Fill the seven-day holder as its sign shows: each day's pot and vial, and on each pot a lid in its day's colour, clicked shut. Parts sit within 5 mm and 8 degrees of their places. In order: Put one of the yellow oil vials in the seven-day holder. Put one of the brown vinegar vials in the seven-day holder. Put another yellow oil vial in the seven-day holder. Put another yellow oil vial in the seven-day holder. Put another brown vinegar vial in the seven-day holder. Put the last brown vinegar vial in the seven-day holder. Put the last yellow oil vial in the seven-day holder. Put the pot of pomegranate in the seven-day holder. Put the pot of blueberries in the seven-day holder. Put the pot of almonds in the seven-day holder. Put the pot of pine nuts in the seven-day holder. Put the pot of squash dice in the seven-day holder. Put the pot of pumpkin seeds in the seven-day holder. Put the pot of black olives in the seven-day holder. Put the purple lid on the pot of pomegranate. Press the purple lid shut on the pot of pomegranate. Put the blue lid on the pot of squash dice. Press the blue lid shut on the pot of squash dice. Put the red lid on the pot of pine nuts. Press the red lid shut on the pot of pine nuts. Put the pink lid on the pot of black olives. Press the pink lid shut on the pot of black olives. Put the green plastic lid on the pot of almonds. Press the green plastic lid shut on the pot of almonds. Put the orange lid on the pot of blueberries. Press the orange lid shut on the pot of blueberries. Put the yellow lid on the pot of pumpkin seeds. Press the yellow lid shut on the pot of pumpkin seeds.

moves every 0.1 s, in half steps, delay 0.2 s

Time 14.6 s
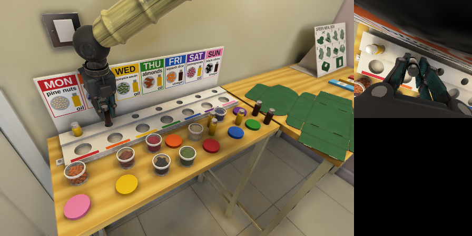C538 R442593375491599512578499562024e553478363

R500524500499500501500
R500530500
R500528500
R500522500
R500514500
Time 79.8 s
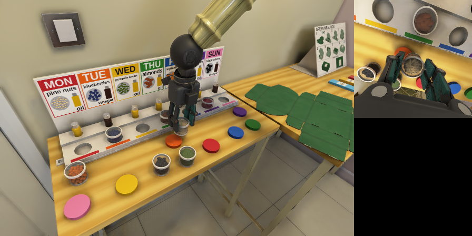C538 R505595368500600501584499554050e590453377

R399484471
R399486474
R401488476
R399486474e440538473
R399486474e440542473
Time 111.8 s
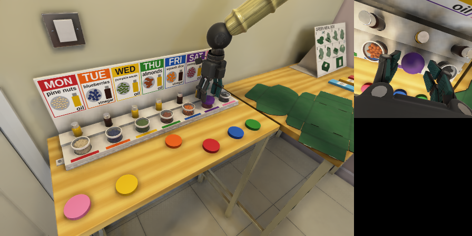C538 R538597416500600501584500554067e629462399

R499500499500500500472
hold
hold
hold
R501506499
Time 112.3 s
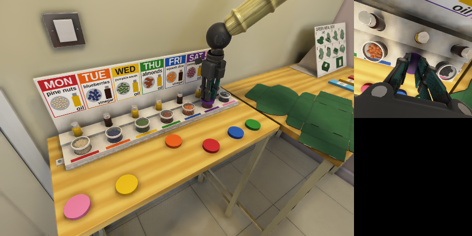C538 R537597416500600501584499554021e628462399

R500514500
R500522500
R500530500
R500532500
hold
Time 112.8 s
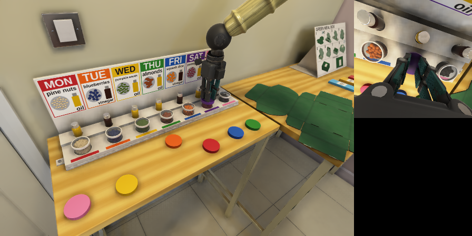C538 R538597416500600501584499554021e628462399

R500520500
R500510500
R500506500
hold
hold
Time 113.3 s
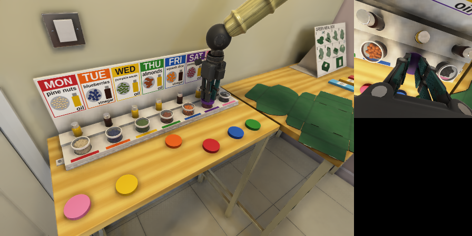C538 R538598416500600501584499554021e627462399

R500496500
R500486497e514496499
R509476484
R519474466500500500540
R532486443500500500540
R544504424500500500540e520468480
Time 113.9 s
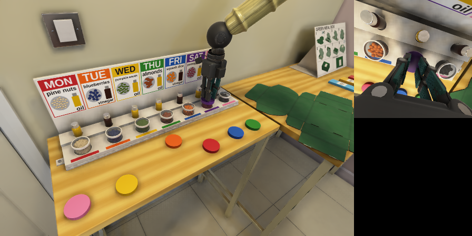C538 R538595415500600501584499554021e630461398

R548514417500500500530e516472482
R551518417e507472480
R549520415e500470476
R548520417e493472475
R541522427
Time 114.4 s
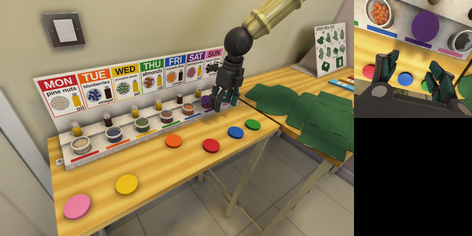C538 R550596396500600501584500554075e634452392

R535524443
R521524465
R509520484
R504512493
hold
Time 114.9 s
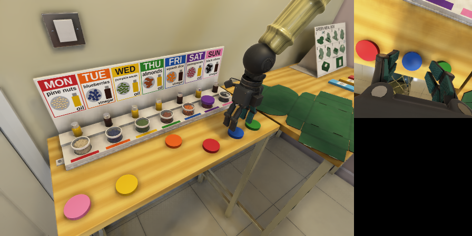C538 R561602379500600501584500554075e629446386

hold
hold
R497510500e495510509
R497520500
R499530501
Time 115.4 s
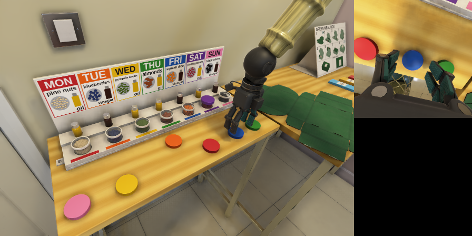C538 R561604378500600501584500554075e627446386

R500532500
R500524497
R501514499500500500481
R501508499
R500504500
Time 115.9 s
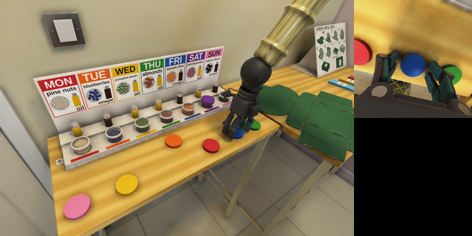C538 R561611378500600501584500554074e620450388

hold
R500500500500500500497
hold
hold
hold
hold
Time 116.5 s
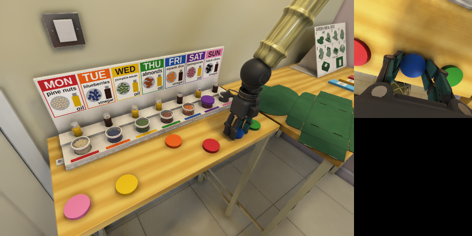C538 R561612378500600501584500554057e620450388

R497490500
R492478503
R474466514501500501500e521494500
R453460525503500503500e516496501
R431460535507500504500e497498497
R419464543509500505500
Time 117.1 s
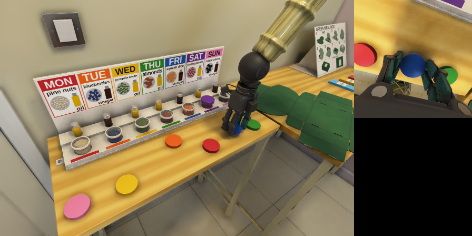C538 R557606380499600502584500554057e623449387

R413464546510500507500
R413464546510500507500e467498489
R413466546510500507500e467504492
R415470547510500507500e463506494
R422482543510500507500e459508495
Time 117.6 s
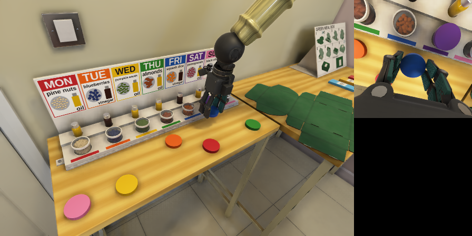C538 R532595393494599511584499554057e616449385

R434494535509500505500e460512497
R460508521504500504500e469514499
R481516510
R495512503
hold
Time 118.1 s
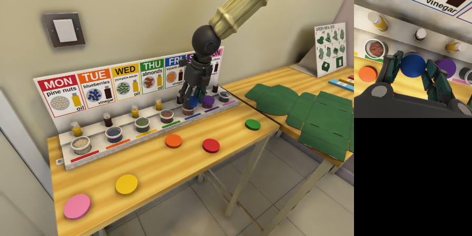C538 R518594401491598516584499554057e608452385

R500498500501500501500
R501500499
hold
hold
R499508499
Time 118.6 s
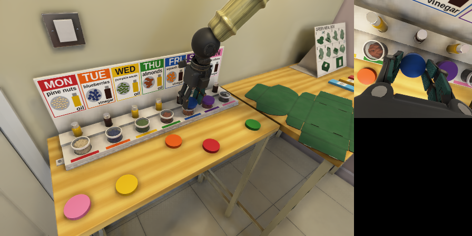C538 R517595401490598516584500554057e606452385

R499516499499500501500
R499518499
R500514500
R499508501
R496502504499500499500
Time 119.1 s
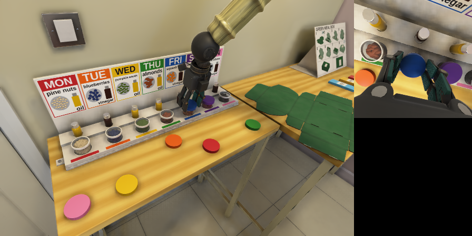C538 R517598401489598516584501554057e605453385

R496502507494500495500
R496502507488500492500
R496502504482500490500
R497502503480500490500
R499504501485500492500e514540532
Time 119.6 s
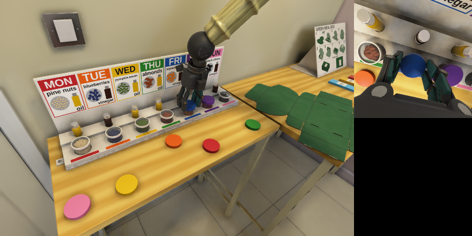C538 R516599402495600508584500554057e607460391

R500504500491500495511
hold
hold
hold
hold
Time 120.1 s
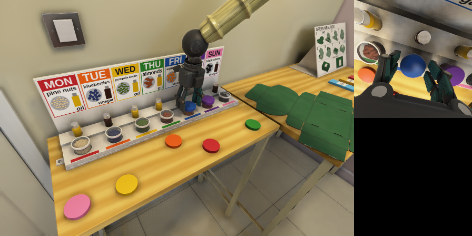C538 R516600403500600500584501554068e609466396

hold
R499488499
R499476499
R501480499
R501490499501500499500
hold
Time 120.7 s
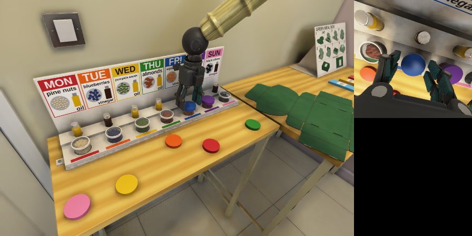C538 R516597403499600500584501554068e610464395

hold
R500500500501500501460
R500500500501500501460
R499500499500500500460
R499500499
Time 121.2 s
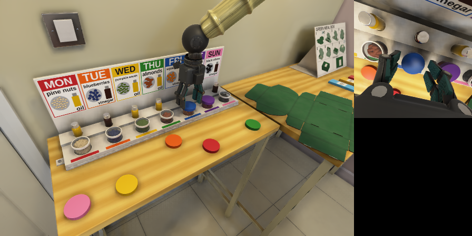C538 R516597403499600501584500553068e610463395

hold
hold
R501498499500500500467
hold
hold
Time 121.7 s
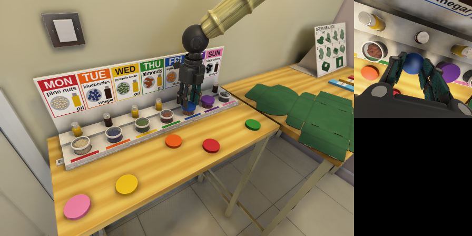C538 R516597403500600501584500554028e610463395

hold
R500502500
R500508500
R499514499
R499520499
R499530499
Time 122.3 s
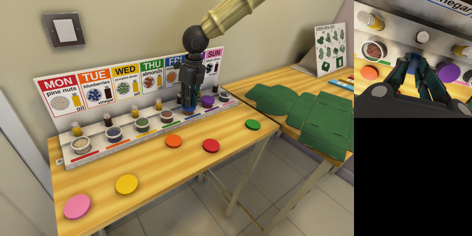C538 R516597403500600501584500554022e609464395

R500532500
hold
R500520500
R500510500e503506505
R500506500e505506507
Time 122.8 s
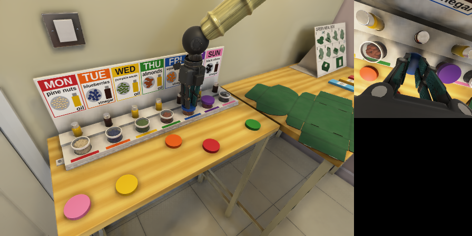C538 R516598403500600501584500554022e608464395

hold
hold
R499496499
R501484496
R507476480
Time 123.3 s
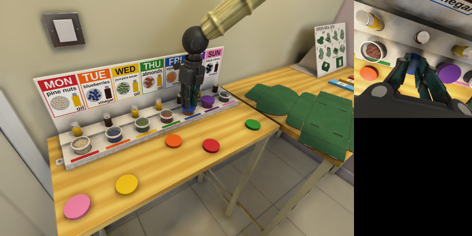C538 R516597403500600501584500554022e609464395

R518474459500500500540
R526488435500498500540e512470481
R532504416500500500540e504470477
R537516407500500500539e493468472
R539518406e489466471
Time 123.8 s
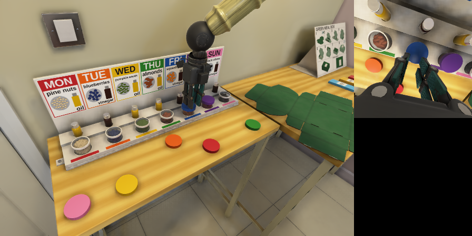C538 R520593395499600501584500554036e612458392

R539518406e480470469
R538520410e473470465
R533524422e468478466
R526526435e467486471
R519524458
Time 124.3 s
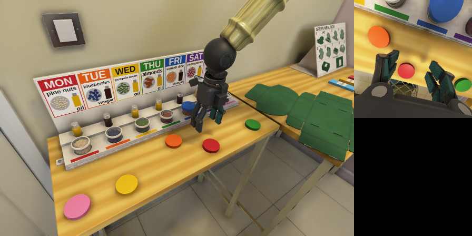C538 R531599367499600501584500554074e605448380

R509520481
R503512494
hold
hold
hold
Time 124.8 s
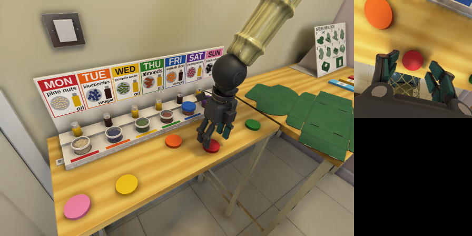C538 R534604359499600501584500554075e600447377

R499510499
R497520500
R497528500
R500530500500502500500
R501526499e480516504
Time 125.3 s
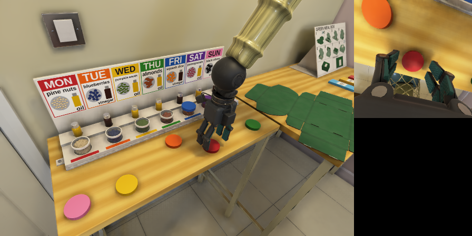C538 R534607359499600501584500554074e597449377

R500516500500500500481e490512505
hold
R501502499
hold
hold
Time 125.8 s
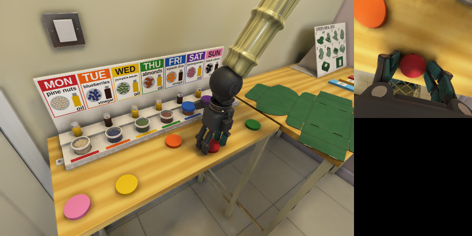C538 R534612360499600500584500554061e594451377

hold
R500502500500500500496
hold
hold
R494490500
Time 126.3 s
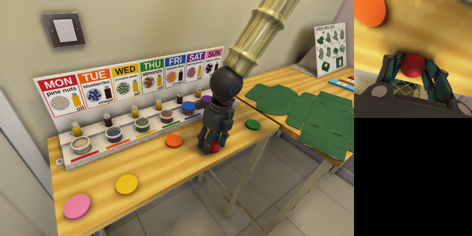C538 R534612359499600500584500554058e594451377

R486478498
R461470495
R433468491501500501500
R409474488504500501500e464508486
R397478486506500503500
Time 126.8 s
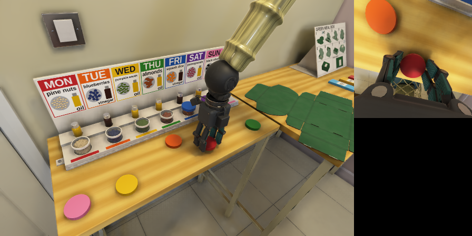C538 R526606358499600501584500554058e593450376

R393482487504500504500
R392482486504500504500e445518477
R392482486504500504500e445520477
R390482488506500505500e445520472
R393482487506500505500
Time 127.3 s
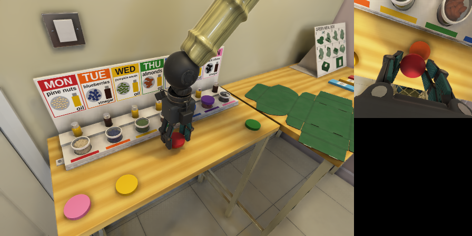C538 R500601355498600505584499553058e582454372

R394482486506500505500
R392480486506500505500
R392482486506500505500e444530469
R390482488506500505500e445536472
R392482489504498504500
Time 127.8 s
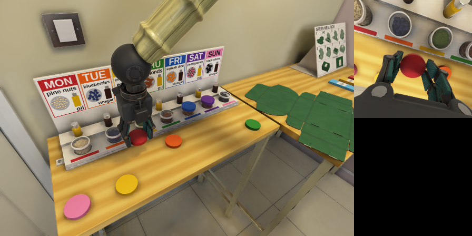C538 R470596351494599510585499553058e566460363

R392482489504498504500
R394486486506500505500
R404496487e446548462
R417508490504500504500e452552470
R447518496e466540481
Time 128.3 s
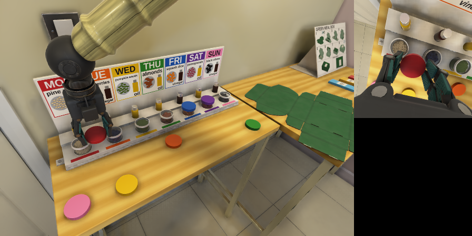C538 R441591347492599514584499554058e550472353

R474520499e482524490
R493512502e494510497
Re500502500
hold
hold
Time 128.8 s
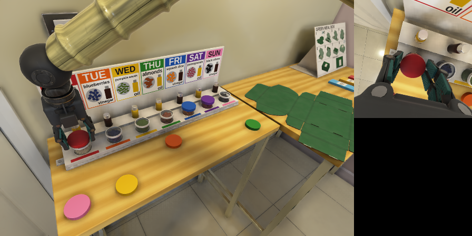C538 R430595346490598516584500554058e542481348

R500510500501500501500
R500518500503500503500
R500518500
R499512501
R497508503
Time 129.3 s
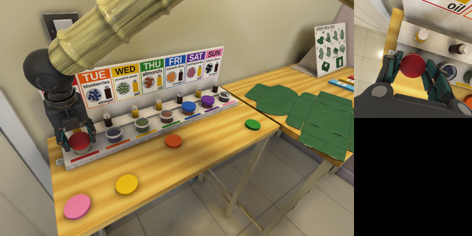C538 R430597346489598517584500554058e541481348

R496504504499500499500
R496502504494500495500
R496500507488500492500
R496502507482500490500
R497504506480500490500
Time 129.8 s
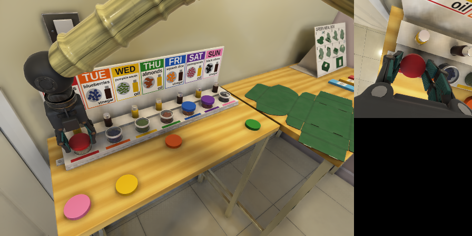C538 R430599347492599514584500554058e540484348

R499504501484500491500
R500504500491500495510
R500502497e500512508
hold
hold
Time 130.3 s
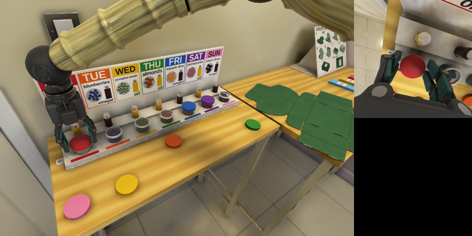C538 R429600348499600501584500554068e540494355

hold
hold
R500488500
R500476500
R500480500
R501490499
